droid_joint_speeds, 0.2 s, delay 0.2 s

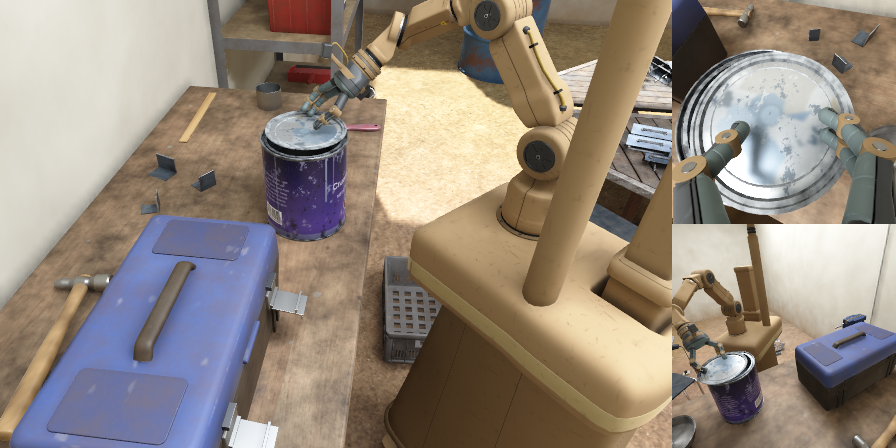R joints -5 31 89 43 64 -25, 452 196 217, 23 73 -64, 93 -36 -6, 57, tips 0 -36 122, 10 34 123, -10 37 123. Torso joints 503. Camera -313 736 690, 62 -48 -62, -61 -79 1

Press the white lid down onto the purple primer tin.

[-0.08, -0.09, 0.16, 0.09, -0.11, 0.00, 0.47, 0.000, 0.000, 0.000, 0.000, 0.000, 0.000, 0.000, -0.005, 0.003, 0.000]
